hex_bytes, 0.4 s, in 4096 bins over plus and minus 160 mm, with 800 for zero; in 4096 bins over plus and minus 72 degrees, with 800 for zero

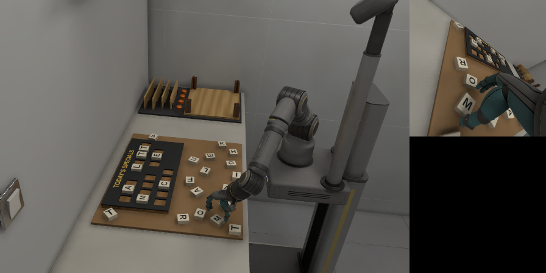R 102 884 959, 0 100 0, -73 0 69, 65, tips 12 1 104, 18 78 105, 3 78 105. Base. Camera 939, 3 52 86, 100 -6 0

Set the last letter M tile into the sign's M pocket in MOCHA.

8047FE84D8097FC803327800800800800800800800800800800800800
